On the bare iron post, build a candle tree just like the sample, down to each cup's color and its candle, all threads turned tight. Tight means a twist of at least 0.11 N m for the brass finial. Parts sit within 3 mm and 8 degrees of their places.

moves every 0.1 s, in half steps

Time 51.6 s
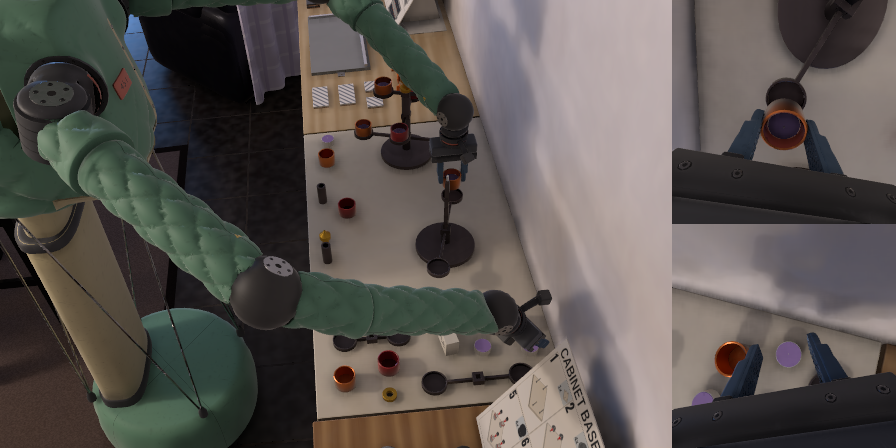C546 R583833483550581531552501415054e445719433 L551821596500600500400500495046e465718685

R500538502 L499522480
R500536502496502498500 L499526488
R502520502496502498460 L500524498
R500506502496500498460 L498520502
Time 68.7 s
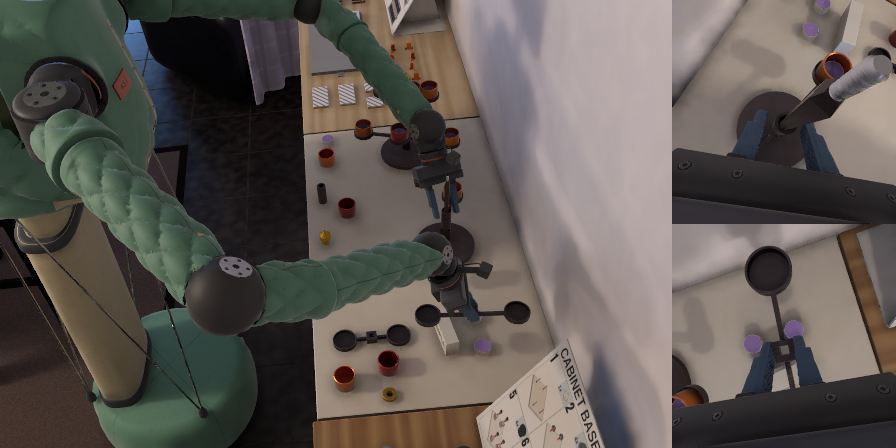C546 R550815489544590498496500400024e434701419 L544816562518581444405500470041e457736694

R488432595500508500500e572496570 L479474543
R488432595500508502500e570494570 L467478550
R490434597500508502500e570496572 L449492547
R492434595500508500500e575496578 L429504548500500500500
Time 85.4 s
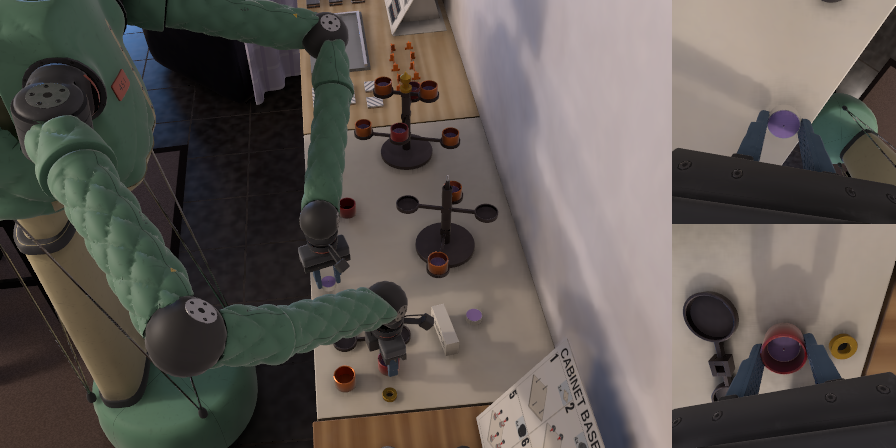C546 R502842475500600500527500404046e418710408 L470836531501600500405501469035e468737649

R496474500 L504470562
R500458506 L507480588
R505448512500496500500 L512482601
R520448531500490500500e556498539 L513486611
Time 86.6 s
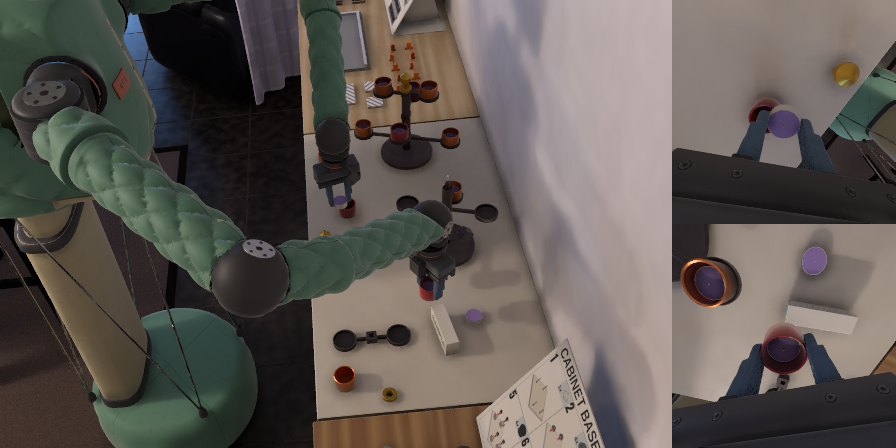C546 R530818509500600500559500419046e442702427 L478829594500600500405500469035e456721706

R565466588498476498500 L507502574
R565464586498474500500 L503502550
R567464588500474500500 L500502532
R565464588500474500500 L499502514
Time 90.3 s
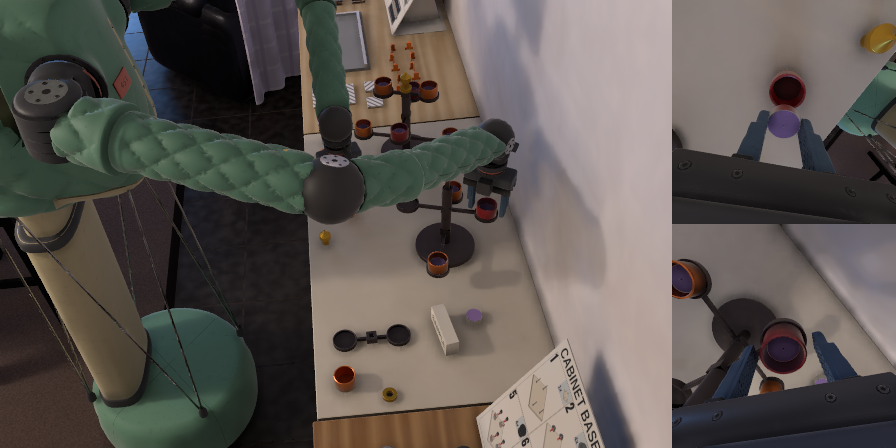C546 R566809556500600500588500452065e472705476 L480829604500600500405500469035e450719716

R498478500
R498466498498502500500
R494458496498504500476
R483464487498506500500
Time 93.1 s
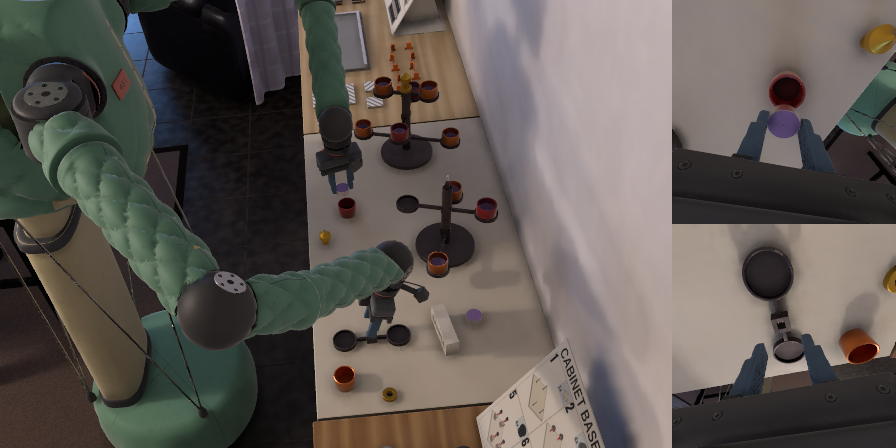C546 R493832494474597499506500400041e430707416 L480829604500600500405500469035e450719716

R498500500
hold
R496508500
R496516502
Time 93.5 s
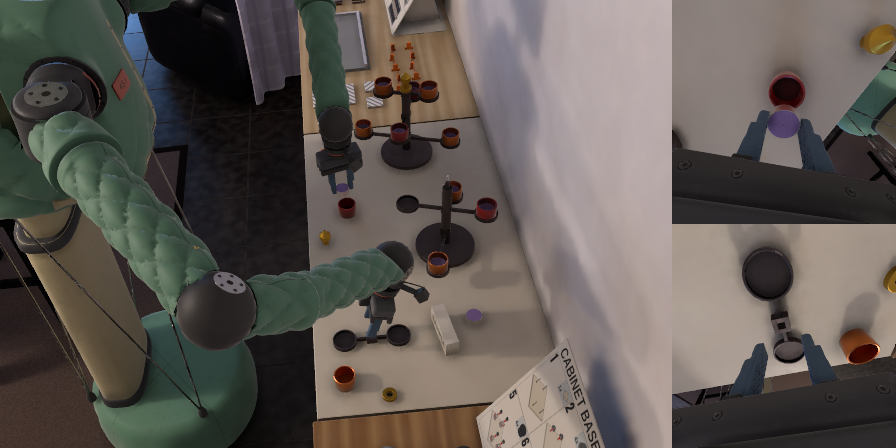C546 R493833494474597499506500400041e429708416 L480829604500600500405500469035e450719716

R496528502
R496536502e549530547
R496540500e547536547
R500536500e545538547
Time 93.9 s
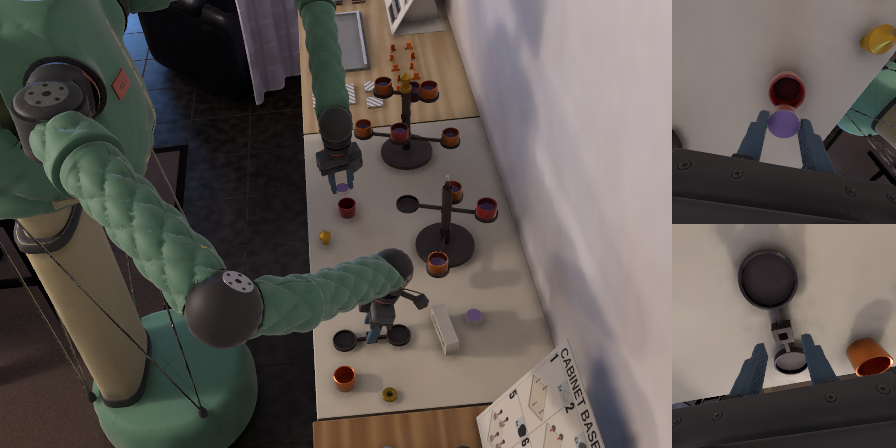C546 R493839494474597499506500400041e432710418 L480829604500600500405500469035e450719716

R496532500498502500500
R496522500498500500460
R496512500
hold
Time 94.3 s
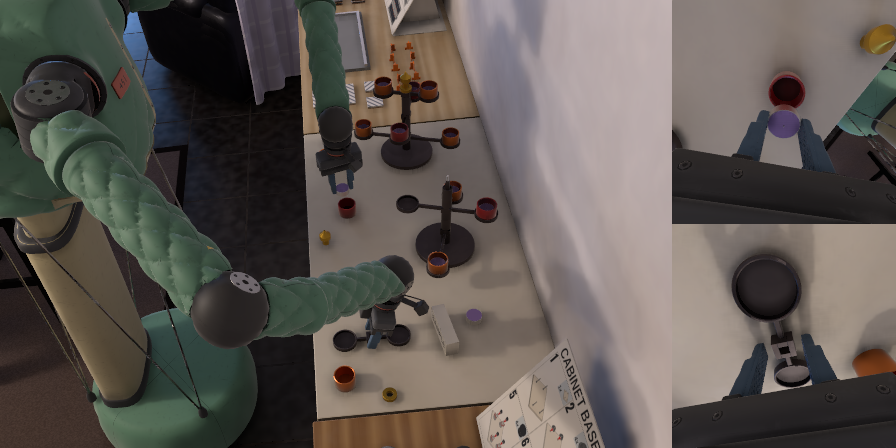C546 R493844494474597498506500400036e433712420 L480829604500600500405500469035e450719716

R498500500
hold
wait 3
R496498500
R496490500
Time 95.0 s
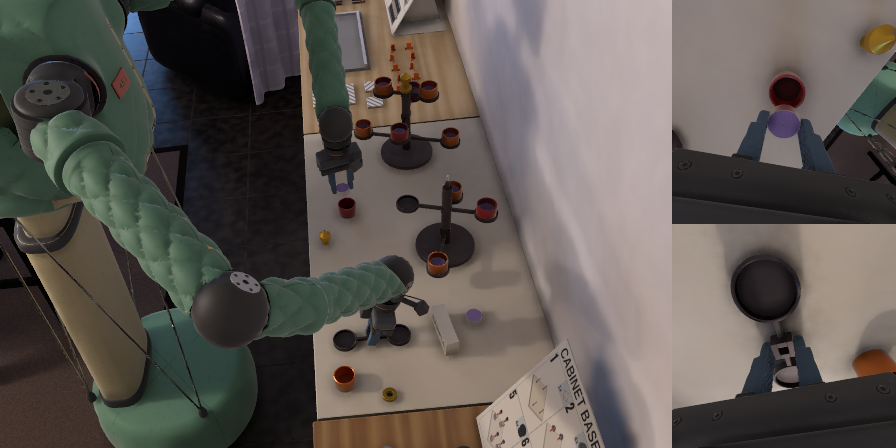C546 R493844494474597498506500400024e433712420 L480829604500600500405500469035e450719716

R498476500
R500458502
R502442506500496500500
R513430523500488500500
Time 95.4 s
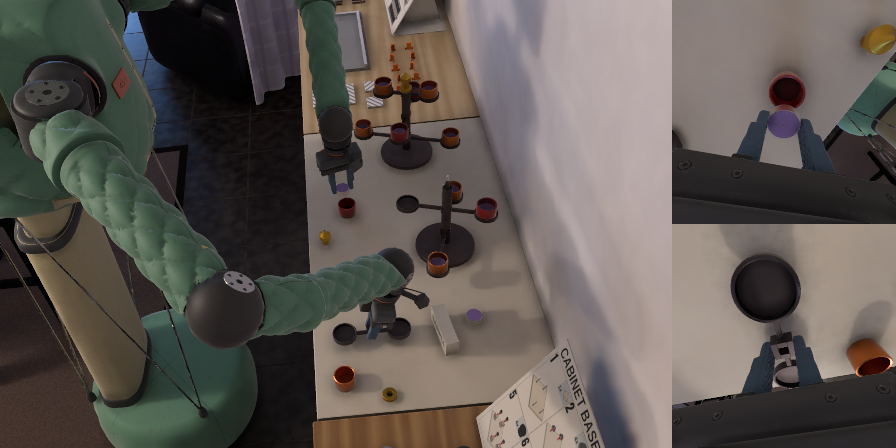C546 R493837495474597498507500400024e431709418 L480829604500600500405500469035e450719716

R526424540500478500500e559488553
R537424556498470500500e576484570
R544422563498464500500e581484577
R546422565498462500500e579484579
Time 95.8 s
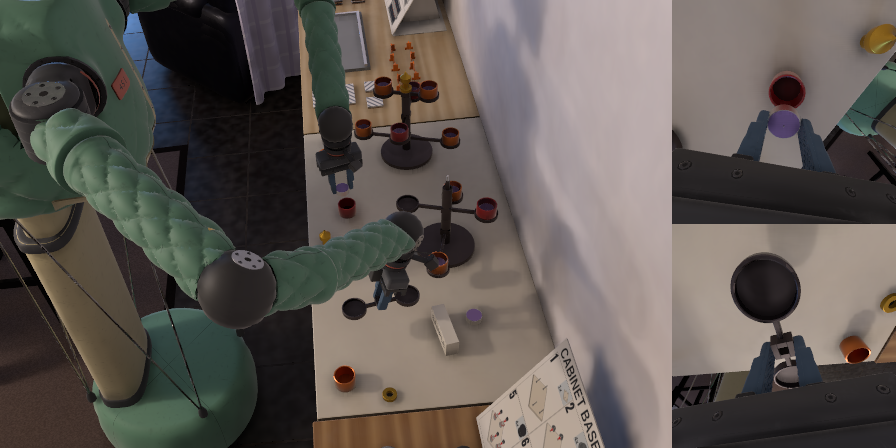C546 R501821505475597493526500403024e439702424 L480829604500600500405500469035e450719716

R544422563500464500500
R544422563500464500500
R544422563500464500500
R544424565500464500500
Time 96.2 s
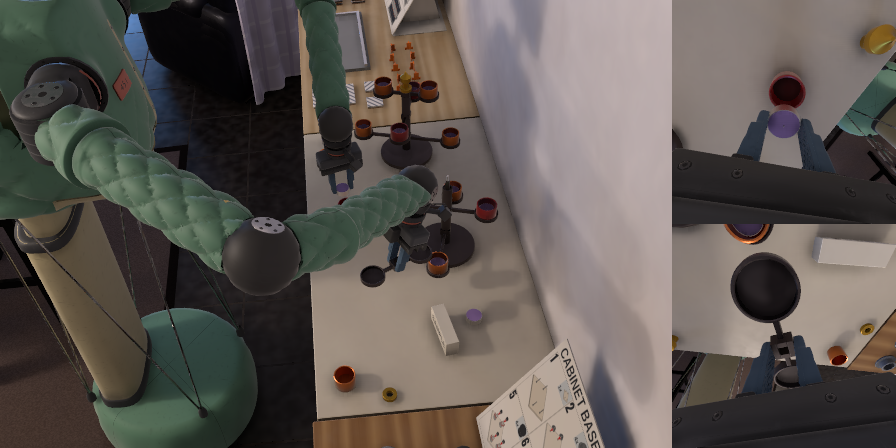C546 R511805518478597487551500414024e447695433 L480829604500600500405500469035e450719716

R546424565498464500500
R546424565498464500500e570484598
R544424565500464500500e564484594
R544426565500464500500e560488595
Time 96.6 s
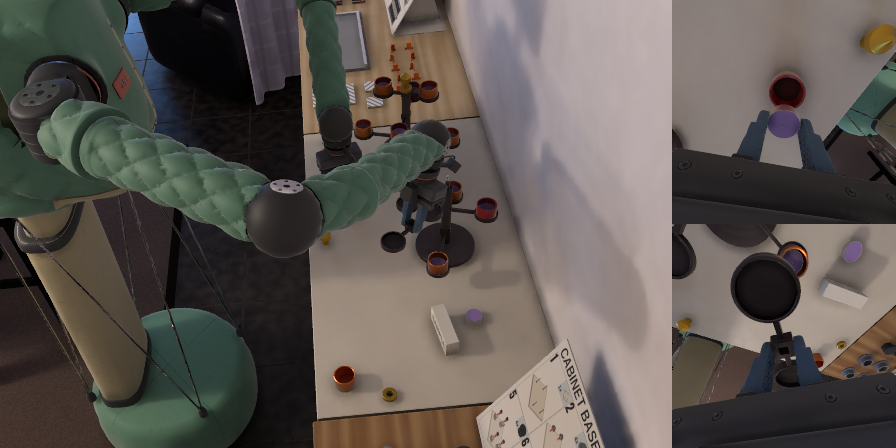C546 R520792529481597482569500428024e456687444 L480829604500600500405500469035e450719716

R546430567500462500500e560496601
R551438573500462500500e563500610
R553454575500462500500
R550482573500464498500
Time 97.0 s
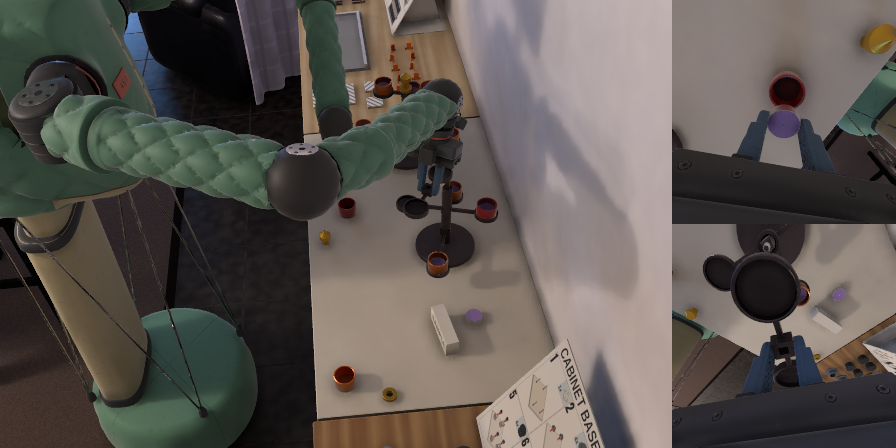C546 R531777545487597477588500452024e463681458 L480829604500600500405500469035e450719716

R548502571500468498500
R542516562500472500500
R535518550500478500500
R524516535500484498500
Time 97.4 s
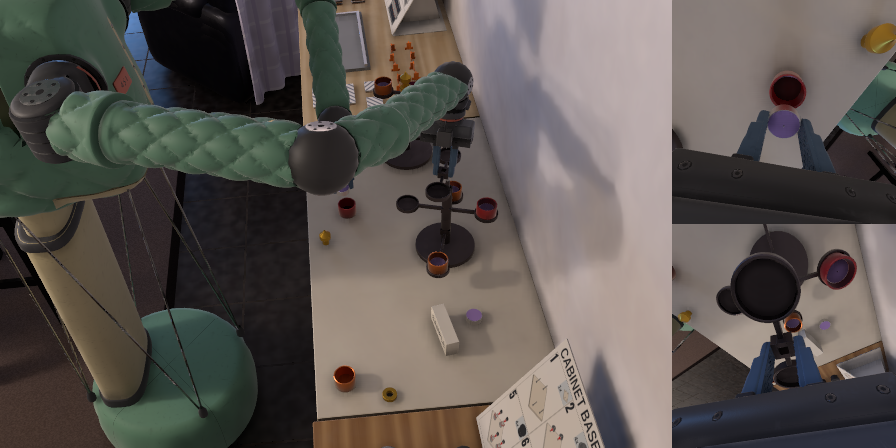C546 R541779558492597475596501471024e470683472 L480829604500600500405500469035e450719716

R515510523500490498500
R507504512
R500500504500498500500
R498500498
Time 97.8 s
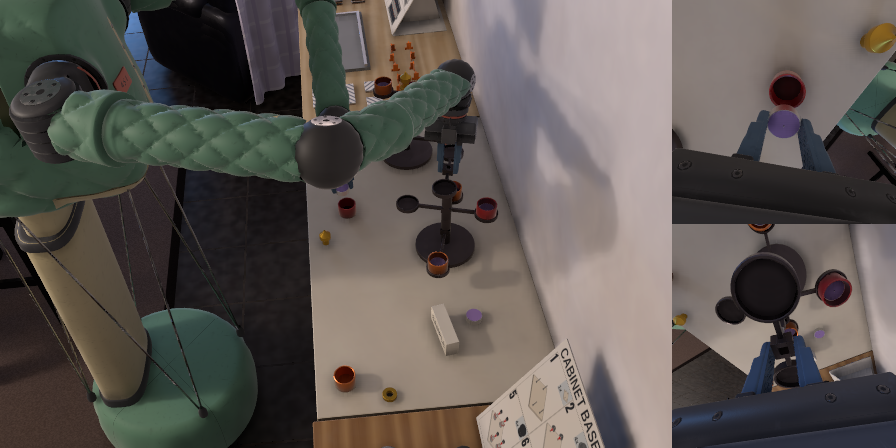C546 R543781562494597475597500476024e471684475 L480829604500600500405500469035e450719716

hold
L498504498
R500508500 L501506490
R500520500 L505508482
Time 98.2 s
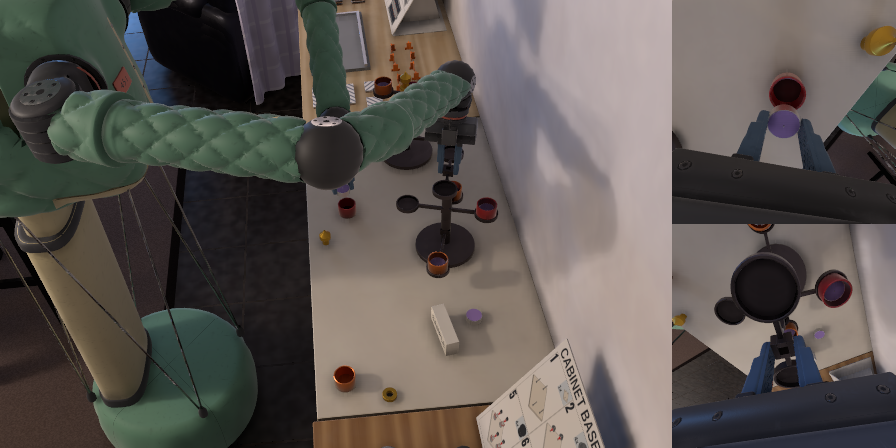C546 R543782561494597475597500476024e472685475 L480830603500600500405500469035e450719715

R498528498 L506512472
R498530498 L508518469
R498532498 L503524478
R498532500 L498528492
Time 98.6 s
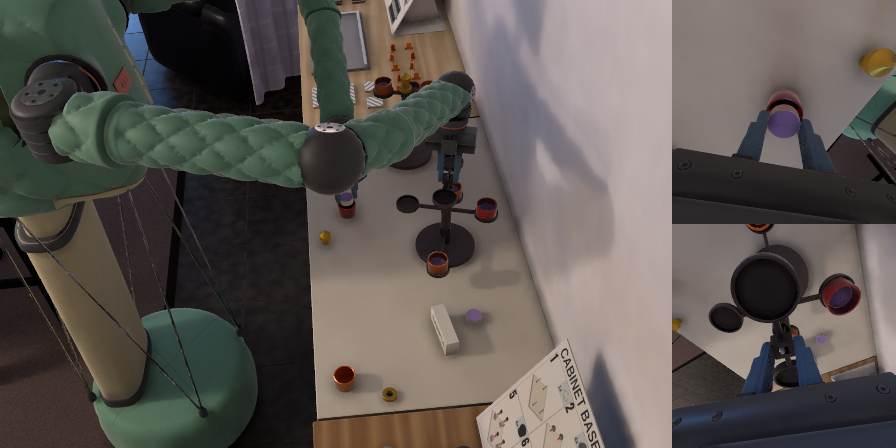C546 R543788561494597475597500476024e472688476 L482833598500600500405500469035e453722710

R498528500 L496528500e509526475
R500526500500500498517 L498524500500500500530
R500516500
Re517534551 L498506498
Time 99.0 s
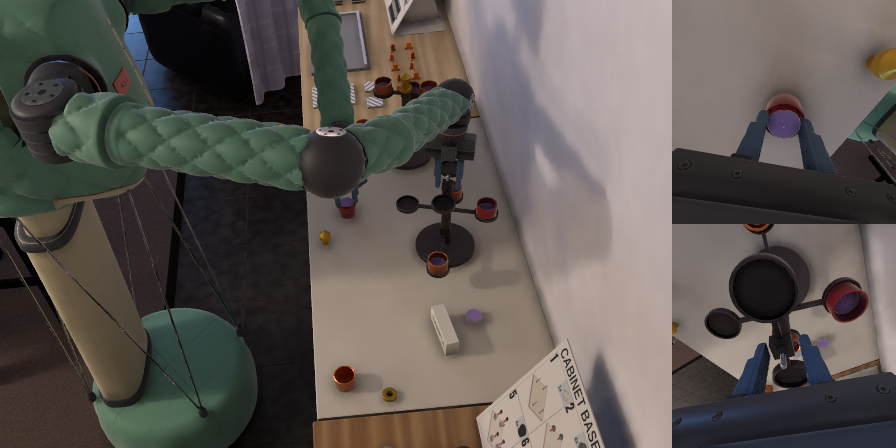C546 R544793561494597475597500475041e472691477 L482837598500600500405500469048e453724709

hold
hold
hold
R498498500 L496502500
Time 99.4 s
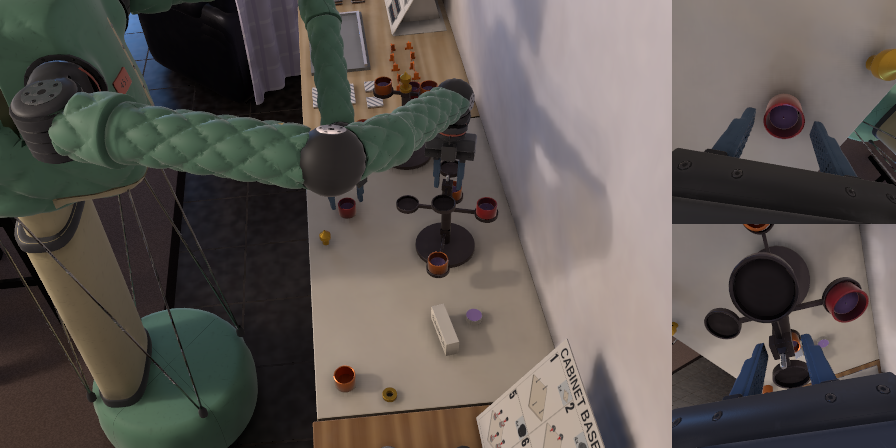C546 R543793561494597475597500475041e472690477 L482837598500600500405500469065e453724709

R498488500 L496512500
R498478500 L496522500
R498462500 L496526500
R498452498500500500508 L498526500500500500460
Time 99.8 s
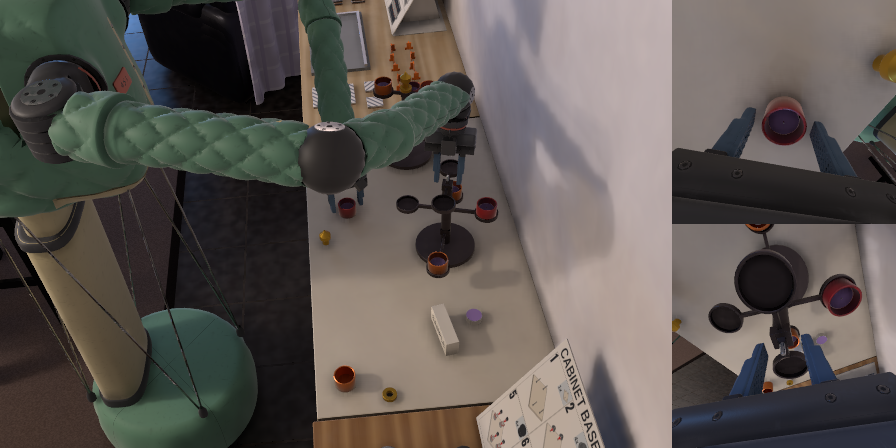C546 R543787561494597475597500476041e472688476 L482841598500600500405500469065e453726708

R493456486 L496518500500500500460
R486470471 L496506500500500500460
R477484447 L496502498500500500490
R472496430 L498502498502500500490
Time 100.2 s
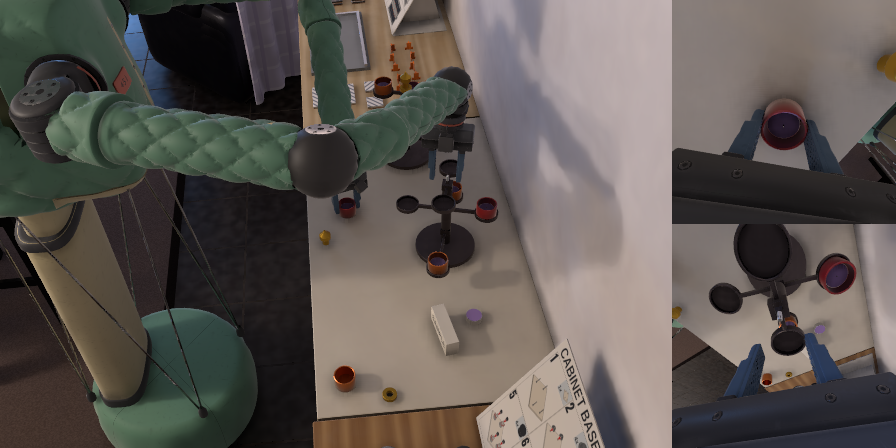C546 R540781554494597475597500476049e469684470 L482842598500600500405500469046e453727708

R464506410 L498502498502500500490
R460512402e484524461
R460524398
R460534400 L496500500
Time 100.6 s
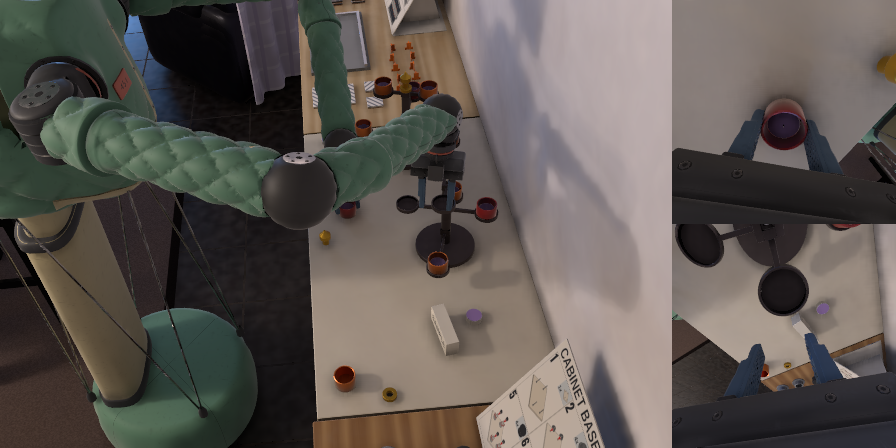C546 R533785534494597475597500476049e461683453 L482842598500600500405500469046e453728708

R460542402 L496490500
R460548406 L498478500
R461552410 L502458500
R461556410e489542481 L508442496e513478485
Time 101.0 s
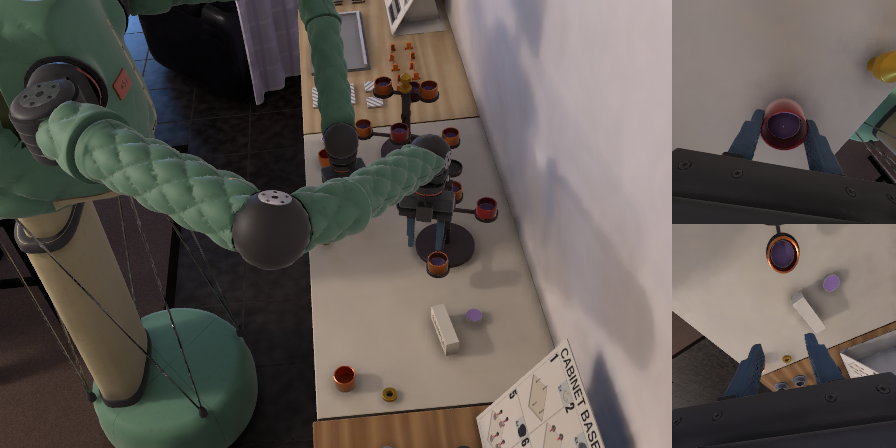C546 R525795514494597475597500476049e451688437 L483836598500600500405500469046e453725709

R463558410498500500500 L525430482e522468473
R463558412 L544424467
R462560410 L558422458
R462560408 L567420454
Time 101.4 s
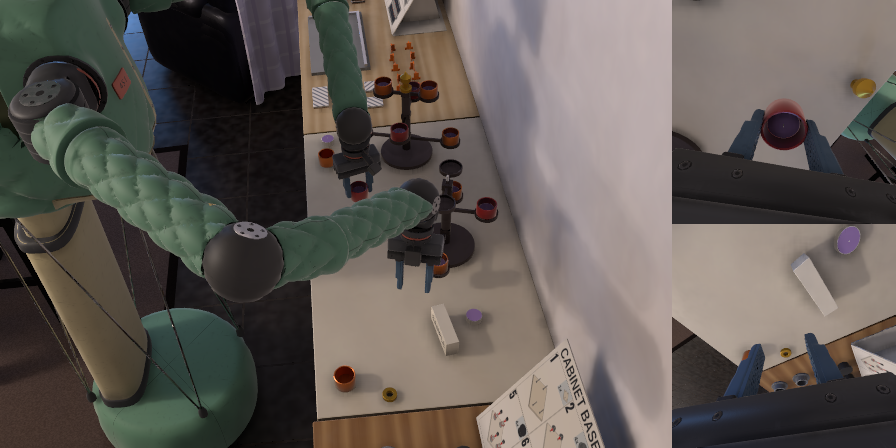C546 R517807495494597475597500476049e441692426 L493820591500600500405500469046e457716705

R463558412 L567424454
R461558412e491536491 L569424454
R461558410 L569430452e534486428
R463554412e492540494 L567442454
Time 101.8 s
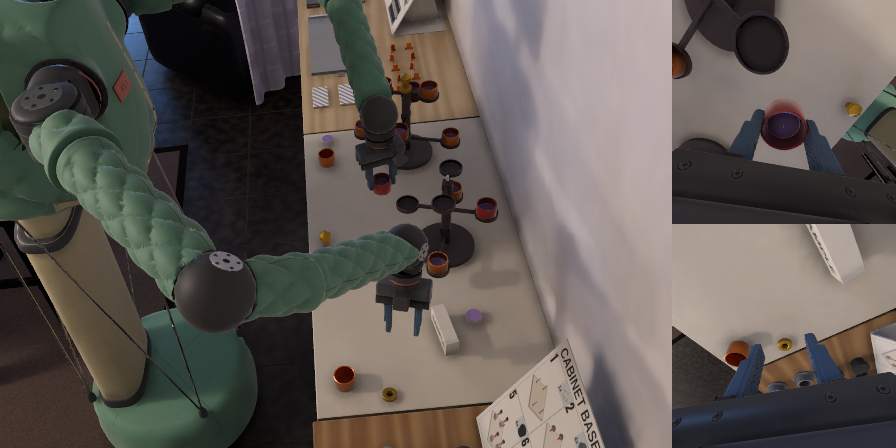C546 R511818479494597475597500476049e431696416 L505807582499600500405500469046e463709696

R465550416e496540496 L562458458
R459558416e496542498 L552482463
R470548430e508536508 L538498474
R477532443e506538508 L529492482
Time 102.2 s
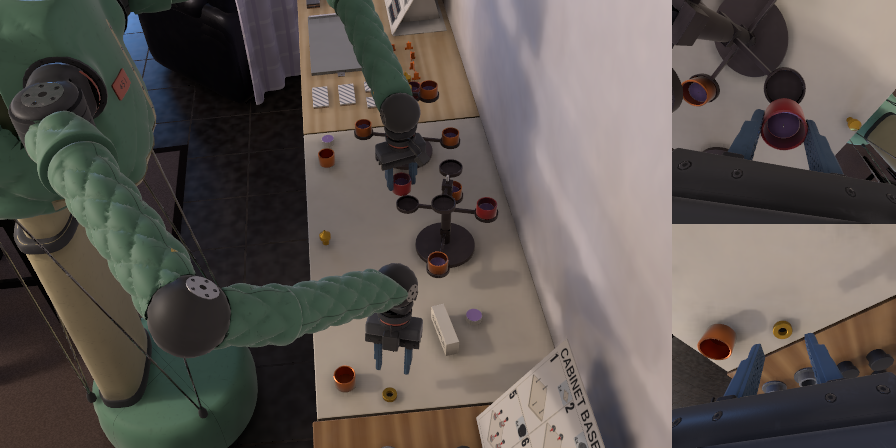C546 R504830461494597475597500476049e421700409 L518801573500600501405500469046e466705686

R482526461e515544513 L512502493
R482518473e523542519
R491508489e532532524
R496500496
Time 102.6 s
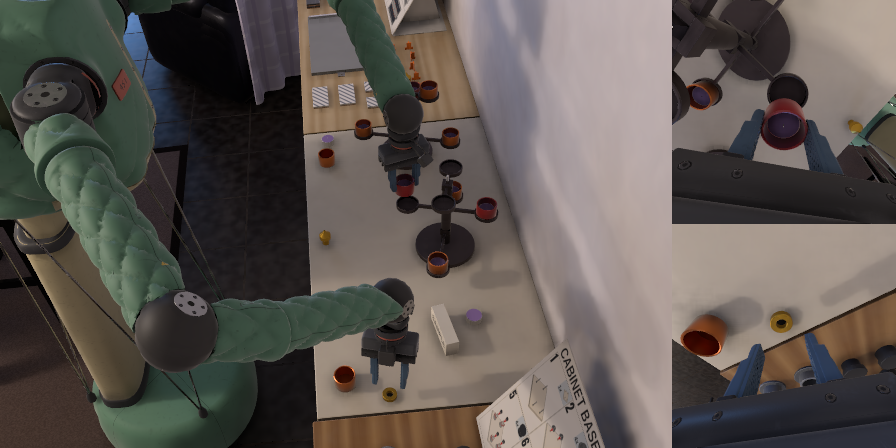C546 R502832456494597475597500476049e416705406 L519801573500600500405500469046e467706685

hold
hold
R496512500 L502504492
R494526500 L503508482
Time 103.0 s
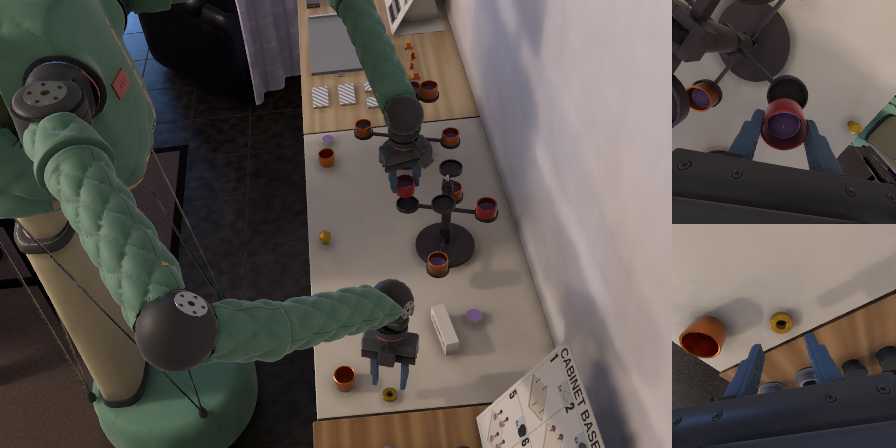C546 R502834456494597475597500476049e416705407 L519801572500600500405500469046e467705684

R494542500 L505516476
R496550500 L505522480
R498546502 L501524488
R498532502500500500460 L500524498
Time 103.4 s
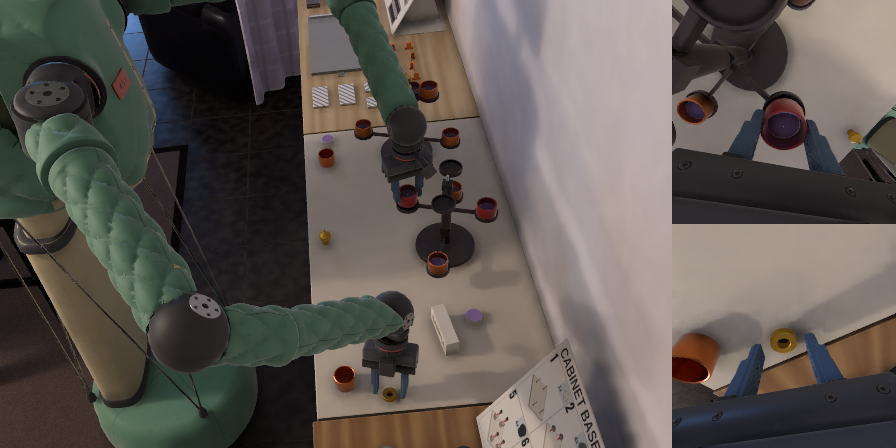C546 R502843456494597475597500476049e419709409 L520805568500600501405500469046e468708680

R496516500500500500460 L498522502
R496504500500500500460 L496518502498502500519
R496500500498500500460 L496510500500500500500
hold
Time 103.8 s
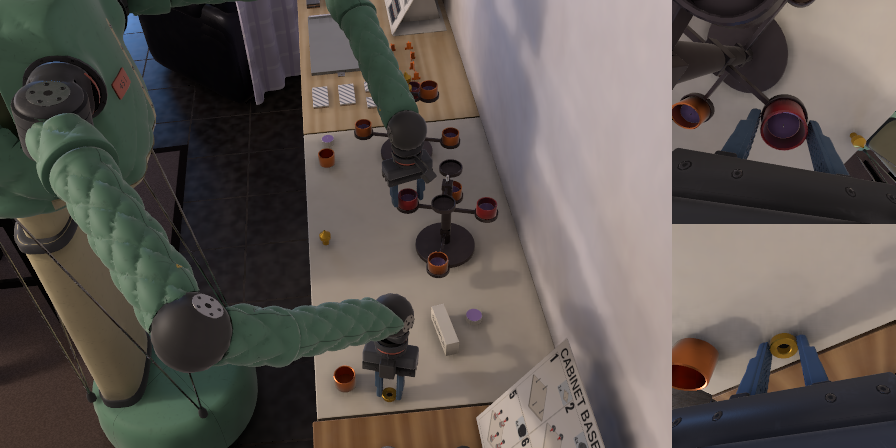C546 R502845456494597475597500475031e420710410 L520809568500600500405500469064e468711679

hold
hold
hold
R496498500
R496488500 L496490502
